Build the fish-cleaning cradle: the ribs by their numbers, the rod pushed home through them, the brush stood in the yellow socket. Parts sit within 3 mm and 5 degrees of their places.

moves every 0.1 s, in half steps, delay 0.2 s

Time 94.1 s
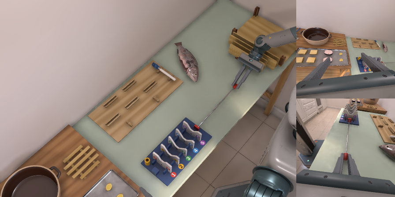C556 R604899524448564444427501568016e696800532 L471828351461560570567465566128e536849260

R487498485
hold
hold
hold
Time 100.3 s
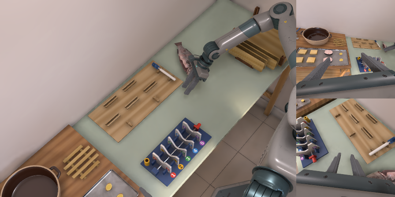C556 R534883515457588480494520598039e638789544 L471828350461560570567465566128e536850260

R454500575502542474500
R454500575502542474500
R456500574502542474500
R456500574501542473500
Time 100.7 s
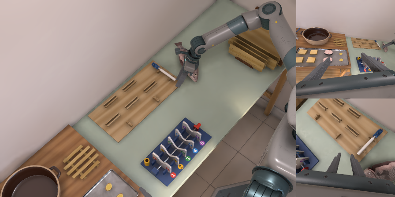C556 R526884528468594489520518596039e624786542 L471828350461560570567465566128e536850260

R456500574503542472500e392494465
R456500574503542472500
R457498572504542473500
R458500570502542474500
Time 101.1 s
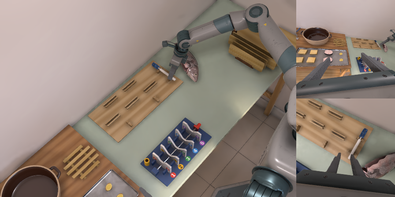C556 R518885540482598496545512589039e607786537 L471828350461560570567465566128e536850260

R462500562501536477500
R472500548502528482500
R483498531502520489500
R494498516
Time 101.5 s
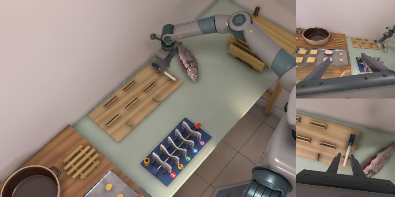C556 R511885551496600499565503576039e589790527 L471828350461560570567465566128e536850260

hold
hold
hold
hold
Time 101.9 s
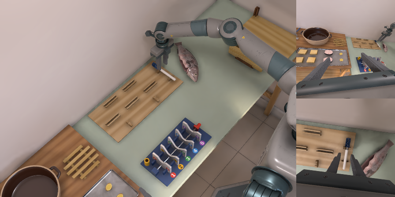C556 R509884554500600500570500571039e585792525 L471828350462560570567465566128e536850260

hold
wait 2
R506498501
hold
hold
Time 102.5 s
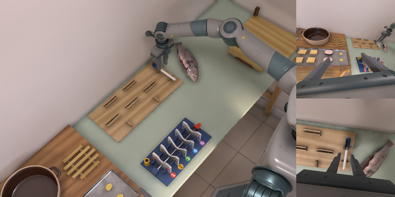C556 R509885554500600500570500571039e585792525 L471828350462560570567465566128e536850260

hold
R503516501
R503534501
R506558501
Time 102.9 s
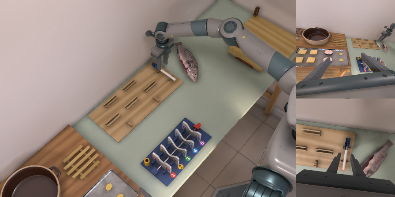C556 R509885554500600500570500571039e586792525 L471828350462560570567465566128e536850260

R506568501
R506564501
R506554501
R504532502
